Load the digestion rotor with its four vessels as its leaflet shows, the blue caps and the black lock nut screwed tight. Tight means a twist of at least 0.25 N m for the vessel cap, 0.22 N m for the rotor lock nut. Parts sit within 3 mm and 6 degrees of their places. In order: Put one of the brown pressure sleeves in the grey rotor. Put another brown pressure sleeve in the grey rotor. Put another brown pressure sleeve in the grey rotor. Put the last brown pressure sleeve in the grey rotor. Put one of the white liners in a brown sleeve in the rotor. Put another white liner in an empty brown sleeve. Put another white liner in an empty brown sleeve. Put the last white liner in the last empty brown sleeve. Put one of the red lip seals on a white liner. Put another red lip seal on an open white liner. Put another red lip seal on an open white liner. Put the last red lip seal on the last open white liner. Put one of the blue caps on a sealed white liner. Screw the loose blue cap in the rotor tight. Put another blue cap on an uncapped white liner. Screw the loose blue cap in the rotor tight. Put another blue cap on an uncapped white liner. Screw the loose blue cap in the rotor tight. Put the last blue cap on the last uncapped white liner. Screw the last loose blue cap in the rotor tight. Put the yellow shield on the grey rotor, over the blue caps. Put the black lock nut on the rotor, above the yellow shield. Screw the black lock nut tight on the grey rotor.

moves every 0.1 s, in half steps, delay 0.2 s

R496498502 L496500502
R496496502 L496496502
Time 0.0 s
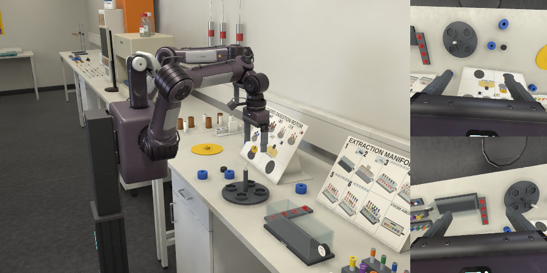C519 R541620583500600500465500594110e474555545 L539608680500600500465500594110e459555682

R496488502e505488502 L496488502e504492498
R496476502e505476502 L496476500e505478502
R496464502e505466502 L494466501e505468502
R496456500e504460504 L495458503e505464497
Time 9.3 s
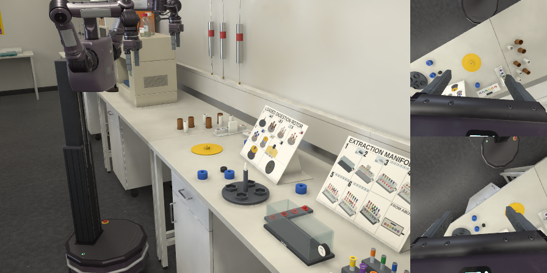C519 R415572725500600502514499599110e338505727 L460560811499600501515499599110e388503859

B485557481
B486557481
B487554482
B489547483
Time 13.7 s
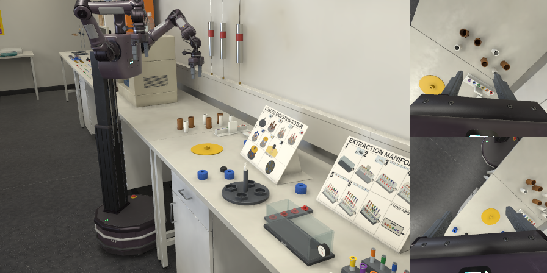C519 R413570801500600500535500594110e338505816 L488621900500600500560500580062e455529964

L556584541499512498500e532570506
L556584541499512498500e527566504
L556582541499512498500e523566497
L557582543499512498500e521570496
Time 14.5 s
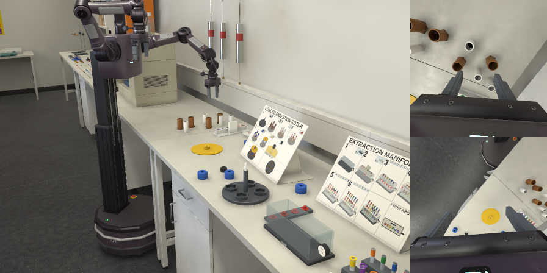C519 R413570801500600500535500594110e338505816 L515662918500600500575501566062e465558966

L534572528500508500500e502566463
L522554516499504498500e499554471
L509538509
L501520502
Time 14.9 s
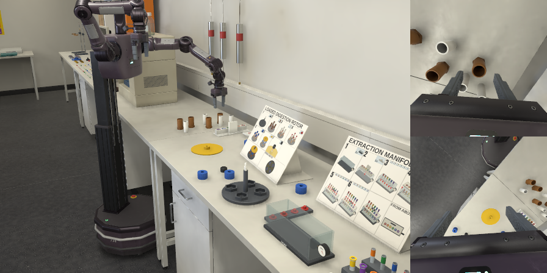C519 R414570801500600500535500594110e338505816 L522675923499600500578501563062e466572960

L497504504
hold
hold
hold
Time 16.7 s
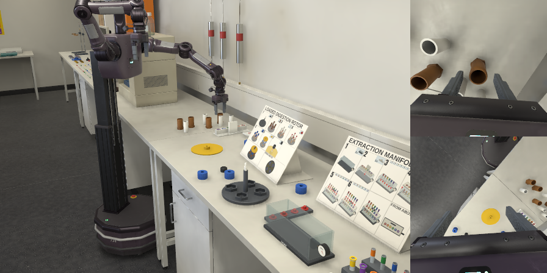C519 R413570801500600500535500594110e338505816 L523686921500600500578500563062e464579954

hold
hold
L496498502500500500460
L496498502500500500460
L496498502500500500460
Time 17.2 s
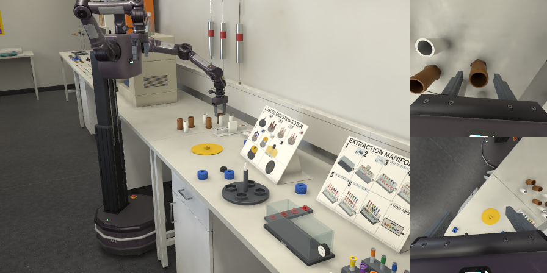C519 R413570801500600500535500594110e338505816 L523687921500600500578500563062e464581953

hold
L496498504500500500460
L496498504500500500464
L496496502
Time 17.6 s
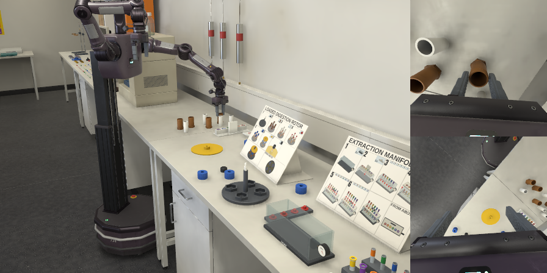C519 R413570801500600500535500594110e338505816 L523687921500600500578500563036e464581953

L496480502
L496460502
L496440500
L492426497
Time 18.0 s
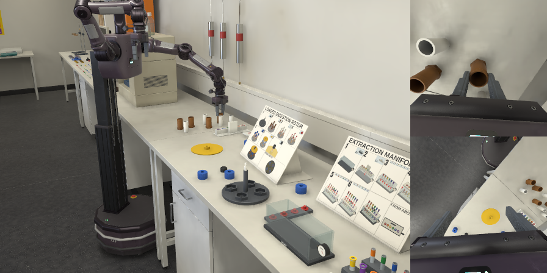C519 R413570801500600500535500594110e338505816 L523684921500600500578500563036e465578955

L484416486
L477416476e503446505
L477424471
L478436473
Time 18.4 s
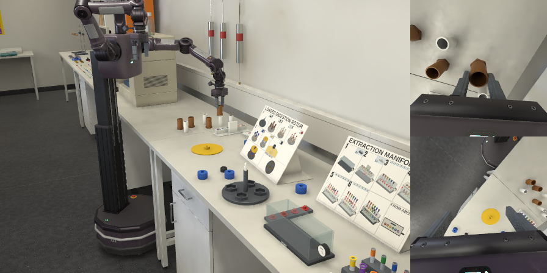C519 R413570801500600500535500594110e338505816 L521668918500600500578500563036e466566961

L482452478
L488466486
L493482495
hold
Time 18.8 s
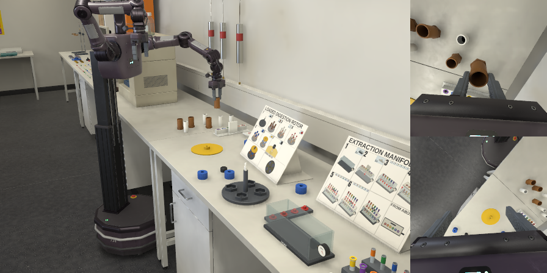C519 R413570801500600500535500594110e338505816 L517655913500600500578500563036e465560961

hold
hold
hold
R495502503502496499500
R494504505506492499500
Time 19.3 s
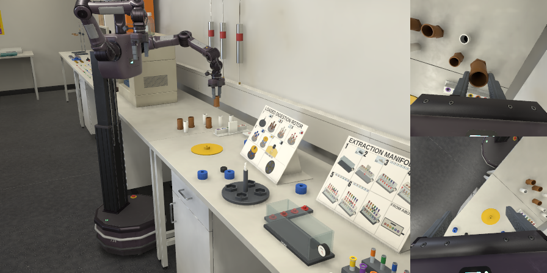C519 R413570801500600500535500594110e338505816 L517654912500600500578500563036e465560961

R490506507510490497500
R488510508513486495500
R487514509515482495500
R486516512520478495500
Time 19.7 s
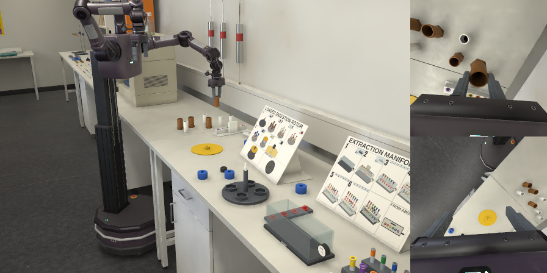C519 R412572802501600506529494595110e336508814 L517654912500600500578500563036e465560961

R486516516522476491500e491528469
R486518521523472488500e486536464
R486520525527466486500e486538462
R486522530529462483500e487542462
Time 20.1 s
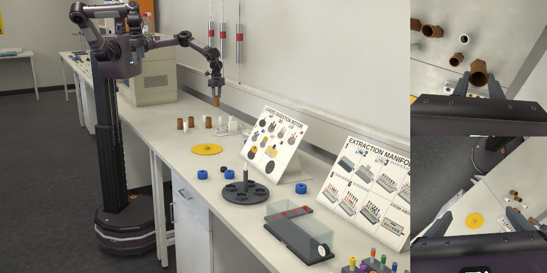C519 R410576805505597524508476597110e331514807 L517654912500600500578500563036e465560961

R486522534532460479500e485550461
R487520540535458476500e487556462
R488518547537454470500e489560461
R490516552537452466500e491566460
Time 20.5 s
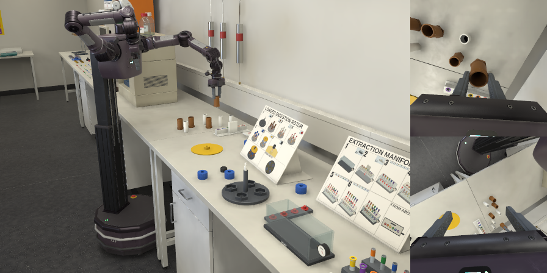C519 R407580811508589545479457588110e327526799 L517654912500600500578500563036e465560961

R490512556538450461500e494574461
R490510561540450455500
R495508556539456453500
R500508554538464456500
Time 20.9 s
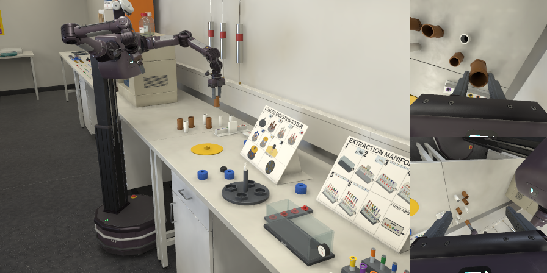C519 R406584824508566575432448552110e324542790 L517654912500600500578500563036e465560961

R503510555537468457500
R506508560538468456500
R507504563538468456500e536598482
R515510564534476465500e547602487
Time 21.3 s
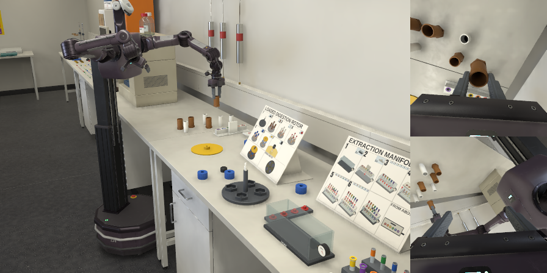C519 R407586835503539592407466517110e327562785 L517654912500600500578500563036e465560961

R536530558522490487500e557596494
R556552557512500510500e572588500
R566562565505502520500e587580503
R569564579499500525500e598566509
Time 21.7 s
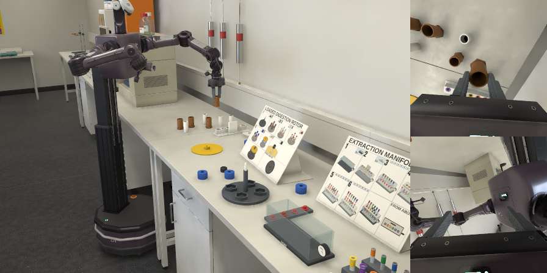C519 R414591845497522598402478502110e339583783 L517654912500600500578500563036e465560961

R567564592493496526500e608552515
R558564603486494525500e612540522
R549564610479492524500e615526529
R537564613473490522500e618510534
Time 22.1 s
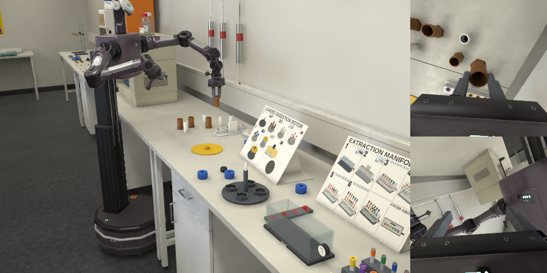C519 R429605863491521597408461500110e361595786 L517654912500600500578500563036e465560961

R527568612467490519500e616496540
R518572603463490516500e612484544
R512574590457492513500e606474550
R507576577453494508500e599466553
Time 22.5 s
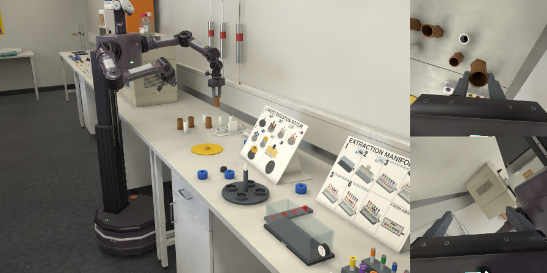C519 R436620887478538590415447501110e385595795 L517654912500600500578500563036e465560961

R505576563452494502500e589460556
R505578545452496497500e581456558
R507574528451498496500e570450559
R509570513453498490500e560448557
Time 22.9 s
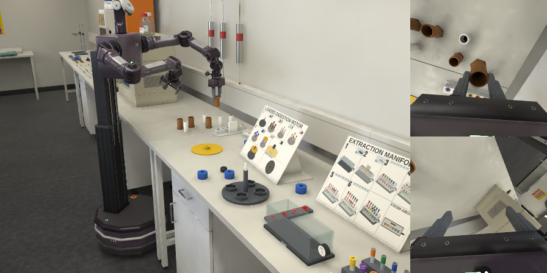C519 R439639905470567568417446517110e404588807 L517654913500600500578500563036e465560961

R513566500453498488500e552450559
R519560488456500484500e544450556
R523548479460502482500e535454552
R527540473462502483500e528462551
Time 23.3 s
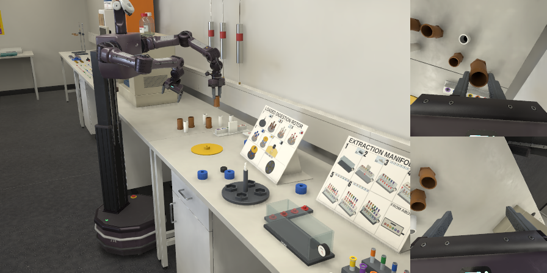C519 R442653906474586543414459531110e416577819 L517654913500600500578500563036e465560961

R528534470466502481500e527462549
R528526470470502481500e521464541
R528518470474500484500e517470538
R524512472479500486500e511476530
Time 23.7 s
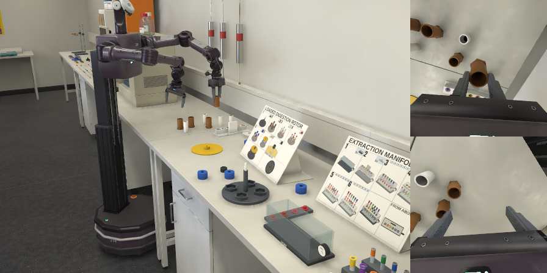C519 R448662900487598518411481540110e421568829 L517654913500600500578500563036e465560961

R520508477482502487500e508482525
R515506481486500489500e506488521
R510502488492500493500e505490518
R505500493e502496508
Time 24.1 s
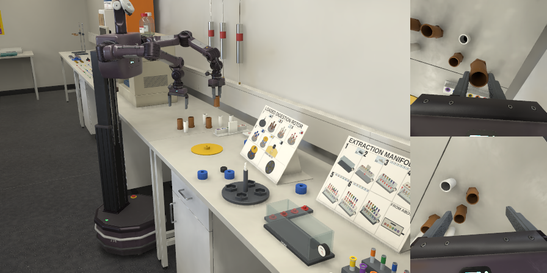C519 R454665895498600503410497543110e423564835 L517654913500600500578500563036e465560961

R498498496499500498500
R496498497
hold
hold
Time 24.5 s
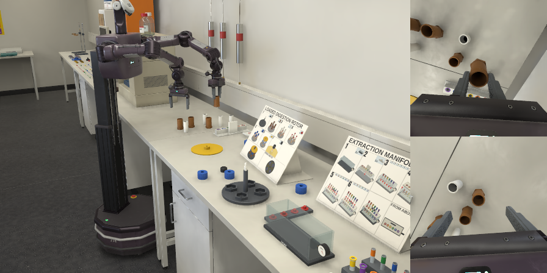C519 R455665894500600500410500543110e423563836 L517654913500600500578500563036e465560961

hold
hold
R493498499
hold
R495498498
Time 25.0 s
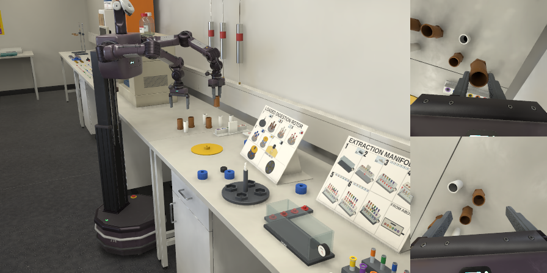C519 R455665894500600500410500543110e423563836 L517654913500600500578500563036e465560961

hold
hold
R497516499500500500460
R497536499500500500460
R496552497500500500460
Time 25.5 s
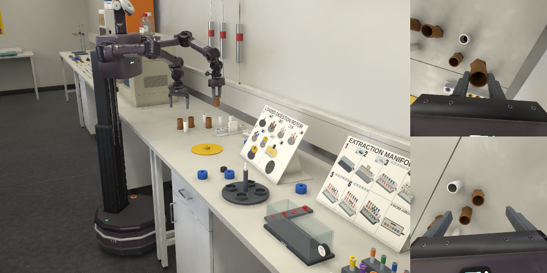C519 R455665894500600500410500543110e423564836 L517654913500600500578500563036e465560961

R496556497
R497546499500500500460
R497532499499500498474
R497516499
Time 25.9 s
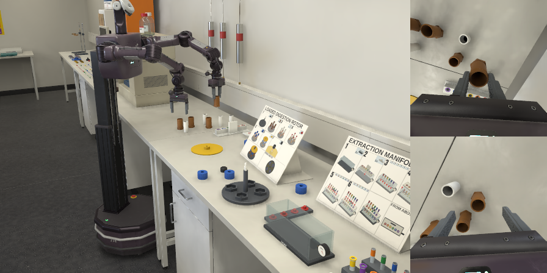C519 R455677894499600500410499543082e424571838 L517654913500600500578500563036e465560961

hold
hold
hold
hold
hold
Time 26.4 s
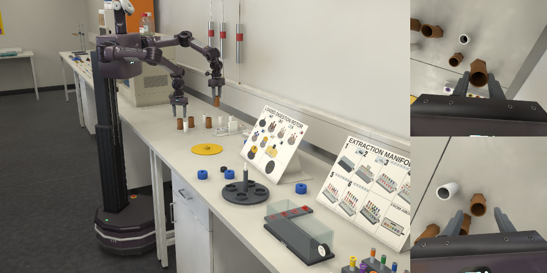C519 R455680894500600499410500543063e424572838 L517654913500600500578500563036e465560961

R496514497
R498528496
R496530497
R497524499502500499500
R497514499
